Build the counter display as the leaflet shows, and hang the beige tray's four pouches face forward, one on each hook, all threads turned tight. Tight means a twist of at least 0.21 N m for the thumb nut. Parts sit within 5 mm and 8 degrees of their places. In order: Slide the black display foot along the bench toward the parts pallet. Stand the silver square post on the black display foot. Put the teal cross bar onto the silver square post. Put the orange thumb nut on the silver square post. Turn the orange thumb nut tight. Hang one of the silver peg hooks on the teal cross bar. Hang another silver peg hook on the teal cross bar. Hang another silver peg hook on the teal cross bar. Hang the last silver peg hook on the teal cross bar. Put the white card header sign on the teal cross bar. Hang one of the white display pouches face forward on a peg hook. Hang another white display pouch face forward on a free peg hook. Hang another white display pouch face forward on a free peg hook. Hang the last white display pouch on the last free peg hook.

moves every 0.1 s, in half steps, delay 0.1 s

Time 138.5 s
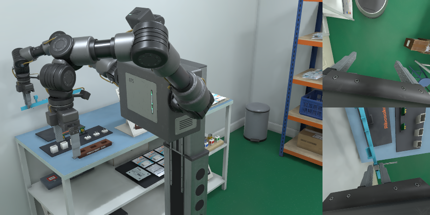C522 R310673693500600501574501433020e372586683 L428625471500600501562500421110e492550476

R577464483500492500500
R591484490500486500500e576470575
R595502502500482500500e575464561
R596518510499482498500e572474556
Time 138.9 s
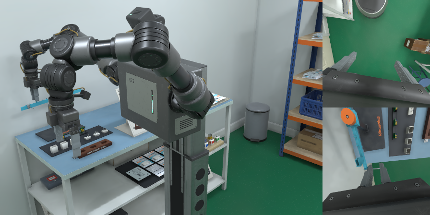C522 R326669691499600501579501439020e386579697 L429625471500600501562500421110e492550476

R591524515499484498500
R573524515500486498500
R552520513500490498500
R529510507500494498500
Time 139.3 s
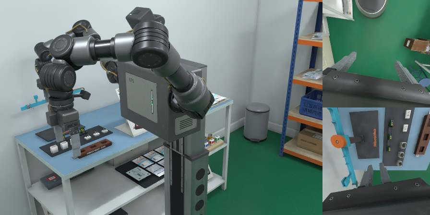C522 R342673694500600501585501447020e397577706 L428625471500600501562500421110e492550475

hold
hold
R498500500
hold
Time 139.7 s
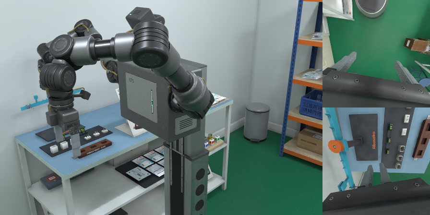C522 R343674695500600501586500448020e398577706 L428625471500600501562500421110e492550475

B497500498
B490500492
B478500482
B466501472
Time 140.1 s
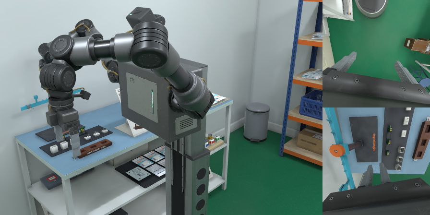C522 R347674700501600501584500446020e403577711 L428626474501600501560501420110e493550478

R510498509 L508494510 B456502464
B447502457
B440503453
R504498501 B436503449
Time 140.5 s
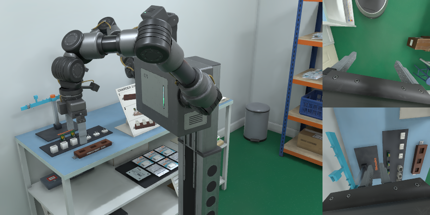C522 R380674732500600500577500436020e436577735 L432625498500600501550500413110e495550493

L500500498 B432503447
B432503448
B434503447
B437503449
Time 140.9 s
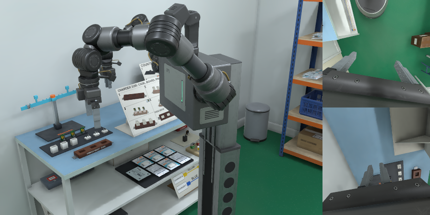C522 R426674765500600500566500425020e482577759 L441625526500600500536500407110e503550511

B444503456
B451502462
R495498495500500500500 L498502493 B462501471
B473501480
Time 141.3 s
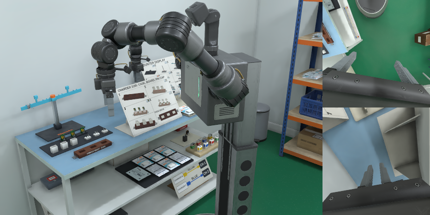C522 R464674785500600500557500418020e518577773 L451624546500600500525500403110e510550524

B484501487
R491502496 L493506494
hold
L495504497
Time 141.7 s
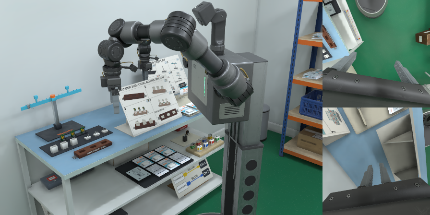C522 R470674788500600500556500417020e525577775 L453625549500600500523500403110e512550526

hold
hold
hold
hold
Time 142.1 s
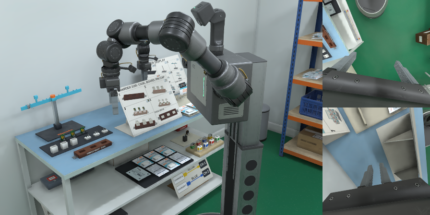C522 R470674788500600500555500417020e525577775 L453625549500600501523500403110e512550526

hold
hold
hold
R518506517500498500500
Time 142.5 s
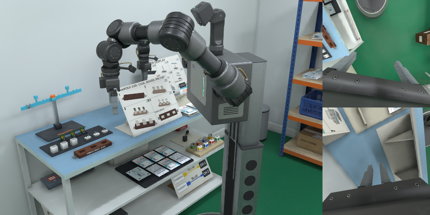C522 R470674787500600500555500417020e525577775 L452625549500600501523500403110e512550526

R536514536500494500500
R555524558500492500500
R569530569500490500500
R578540574500490500500
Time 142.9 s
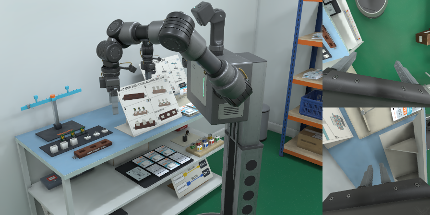C522 R479678798500600500560500420020e529577776 L452625549500600501522500403110e512550526

R579546572500490500500
R576554567500492500500
R575562563500492500500
R572570556502490500500
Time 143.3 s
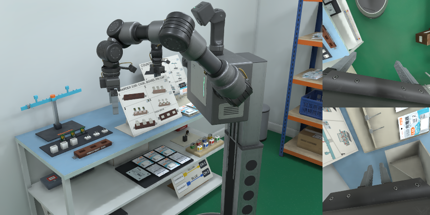C522 R494689812500600499565499424020e534582778 L453625549500600501523501403110e512550526

R569576553502490500500
R563580545502492500500
R558580540
R546566530500498500500
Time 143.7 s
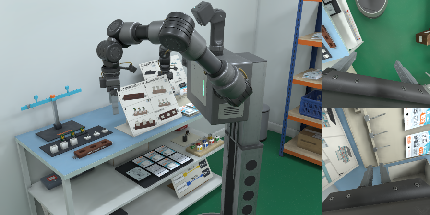C522 R507705822500600500569500427020e534592781 L453625549500600501523501403110e512550526

R533548523500498500500
R518524511
hold
hold
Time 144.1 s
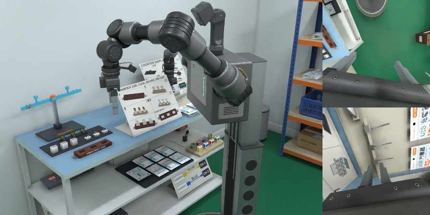C522 R512711825500600499569499428020e533597782 L452625549500600501523500403110e512550526

hold
R500500500
hold
hold
hold
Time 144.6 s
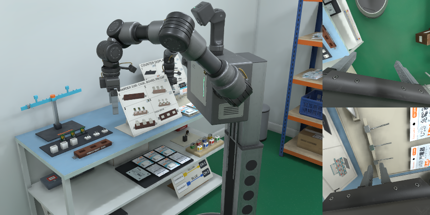C522 R512711825500600500569500428020e533597782 L452625549500600501523500403110e512550526

hold
R498522500
R496542499
R496554499500500498500
R498546501
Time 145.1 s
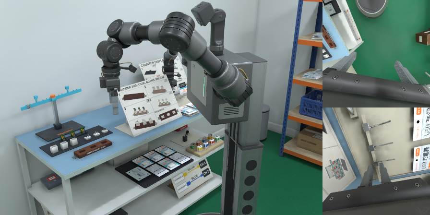C522 R511718825501600500569499428020e531602783 L453625549500600501523500403110e512550526

R498528500
hold
hold
R502498499500500500480
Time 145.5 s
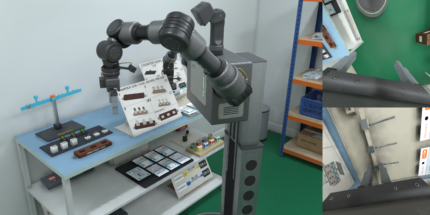C522 R511722825501600500569499428020e529605783 L452625549500600501523500403110e512550526

R500500500
hold
hold
R500498500
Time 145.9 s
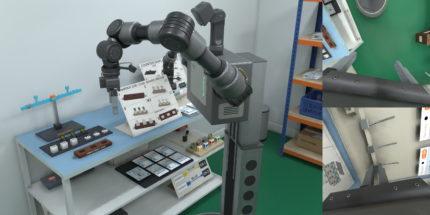C522 R511722825501600500569499428013e529605783 L452625549500600501523500403110e512550526

R500486500
R502474500
R502468500
R500468500
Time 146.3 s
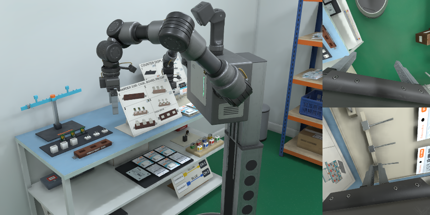C522 R511718825501600500569499428013e530602783 L452625549500600500523500403110e512550526

R499480498
R500492500
hold
hold
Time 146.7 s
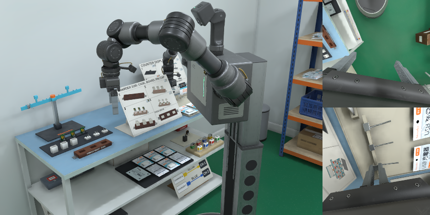C522 R511715825501600500569499428013e531600782 L452625549500600501523500403110e512550526

hold
hold
R497476497
R489450495500502500500
R471424491500508500500
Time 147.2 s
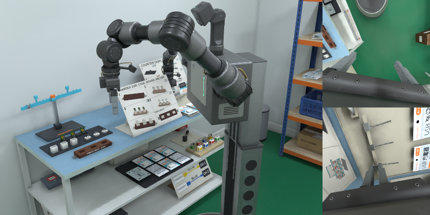C522 R510713825501600500569499428013e532597782 L452625549500600500523500403110e512550526

R453414484500512500500
R437410480500516500500
R431414478500516500500
R425416477500516502500
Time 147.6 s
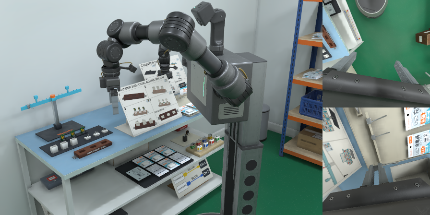C522 R501696821501600500562500422013e532587780 L453625549500600501523500403110e512550526

R424418476500518502500
R422420476500518500500
R422420476500518500500
R424422474498518500500
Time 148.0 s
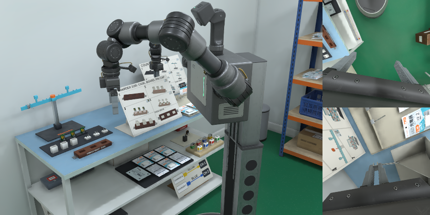C522 R485679816500600501553501415013e527581777 L453625549500600500523500403110e512550526

R424420474498518500500
R426422475500516500500
R430424476500512500500
R443438479500510502500
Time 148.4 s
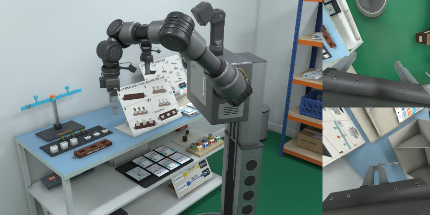C522 R470663811501600501542500409013e517575772 L452625549500600500522500403110e512550526

R458456485
R479476493500504502500
R494492499500502500500
hold
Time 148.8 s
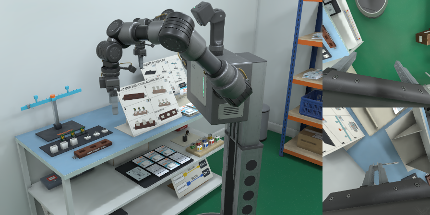C522 R463655808500600500538500408013e512572769 L452625549500600501522500403110e512550526

hold
hold
B502500502
B510500508
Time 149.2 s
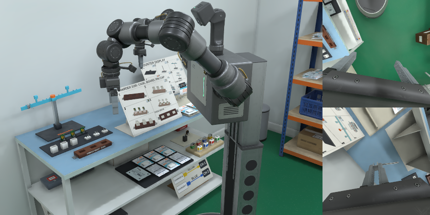C522 R463655808500600500538500408013e511572769 L452625549500600501523500403110e512550526

B522500516
B534500521
B545500523
R489500495 L491506496 B554501531
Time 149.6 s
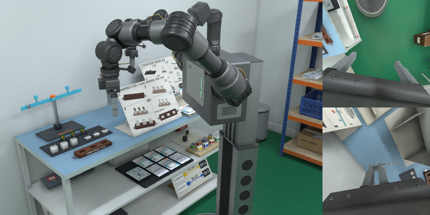C522 R441655797500600500545500411013e488572760 L449625537500600500530500404110e508550517

L497502497 B560501539
B565501544
R499496496 B566501545
B567501548
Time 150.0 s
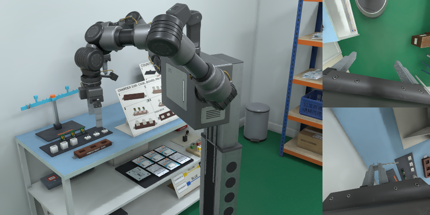C522 R395655771500600500556500417013e446572739 L437625514500600500541500409110e498550501

B566501549
B561501547
B553501542
B546500537
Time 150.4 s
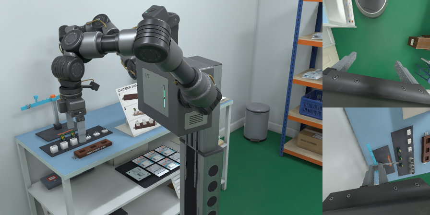C522 R351655736501600501567500425013e407572713 L428626488501600501554500416110e492550484

B536500529
R507498504 B524500521
R507500506 B512499512
L504496507
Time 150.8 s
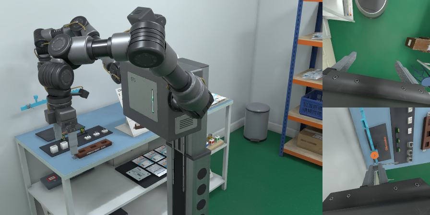C522 R331655716500600501572500430013e392572700 L425626474500600501560501420110e490550477

hold
hold
hold
hold
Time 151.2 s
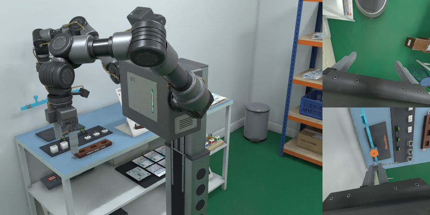C522 R332655717500600500572500431013e392572700 L427625475500600500560500420110e490550477

hold
hold
hold
hold
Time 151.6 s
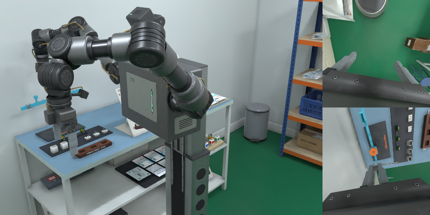C522 R331655716500600500572500431013e392572700 L426625474500600501560500420110e490550477

hold
R492514490 B500500500
R484530481500498500500
R481552479
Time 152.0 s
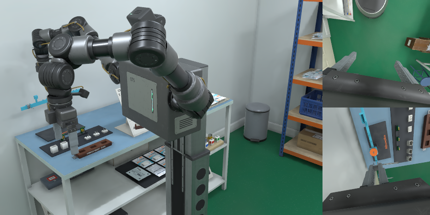C522 R331657715500600500572500431013e391574700 L426625474500600501560500420110e490550477

R480562480500496500500
R489558487
R495544495
R499522498
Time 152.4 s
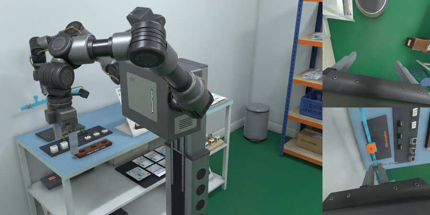C522 R328668711501600500574500432013e388580700 L426625474500600501560500420110e490550477

hold
hold
hold
hold
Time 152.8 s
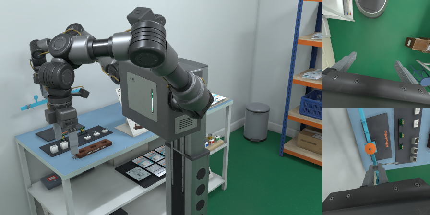C522 R327670711500600500574500432013e387581701 L426625474500600501560500420110e490550477

hold
R498502501
R496504501502500499500
R496504501
R494504500
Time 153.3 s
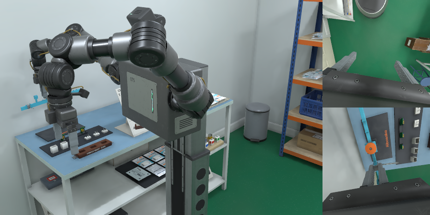C522 R327670712501600501574500432013e386581699 L426625474500600501560500420110e490550477

R496506499
R500510500
R502510500
R502510500
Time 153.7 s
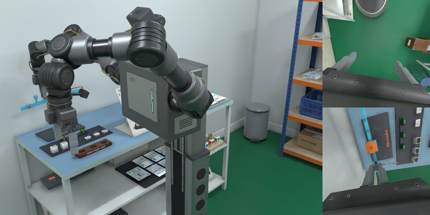C522 R326672711501600501574500432013e385583699 L426625474500600501560500420110e490550477

R500510500
R500512500
R500512500
R500510500
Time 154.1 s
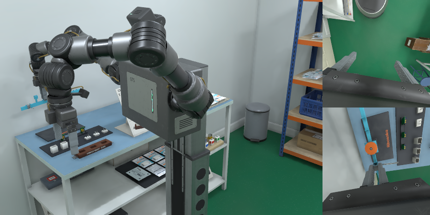C522 R326674712501600501574500432013e385584700 L426625474500600501560500420110e490550477

R500510500
R500510500
R500510498
R500510498
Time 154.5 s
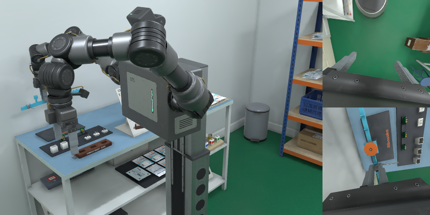C522 R326677712501600501574500432013e385585700 L426625474500600501560500420110e490550477

hold
hold
hold
hold
R500502502500500498510
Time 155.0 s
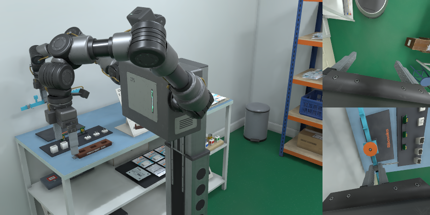C522 R326677711501600501574501432013e385586700 L426625474500600501560500420110e490550477

R500502502500500498507
hold
R502502500
hold
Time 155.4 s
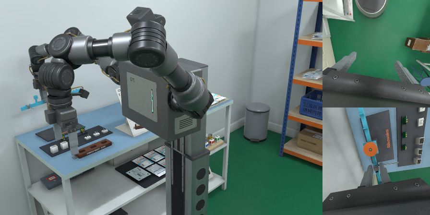C522 R326678711502600502574500432020e384586699 L426625474500600501560500420110e490550477

hold
R500490500
R500470500
R516452500500498502500
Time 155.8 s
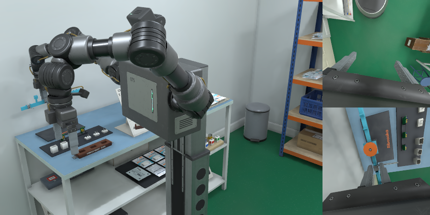C522 R326675712502600502574500432020e384585699 L426625474500600501560500420110e490550477

R546446499500492502500
R577458499500488500500
R596480498498484500500e585462549
R596506496498482500500
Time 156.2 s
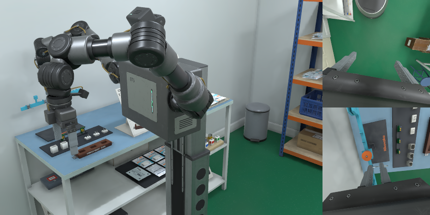C522 R339667712500600501578501438020e398577708 L426625474500600501560500420110e490550477

R590526494498484500500
R576532493499488498500
R557528494500490498500
R536518497
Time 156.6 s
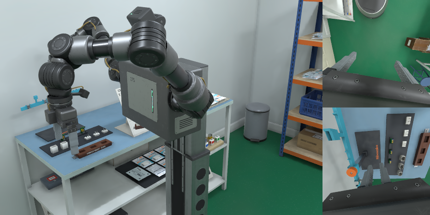C522 R355673711501600501584500446020e410575714 L426625474500600501560500420110e490550477

R515506498500498500500
hold
hold
hold
hold
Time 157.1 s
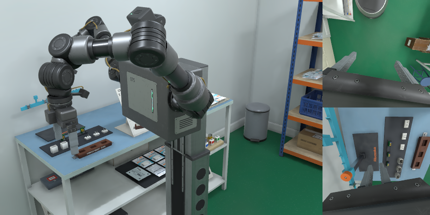C522 R357674711501600501584500446020e411574715 L426625474500600501560500420110e490550477

hold
B494500496
B484500488
B471501478
R510498509 L508494508 B460501469
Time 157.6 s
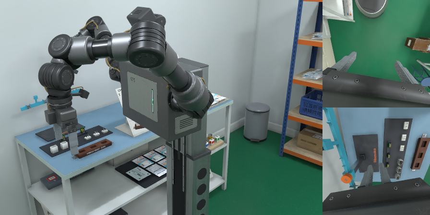C522 R361674715501600501583500445020e419574721 L426626477501600501558501419110e491550481

B450502462
L506494508 B443502457
B437503453
B433503451
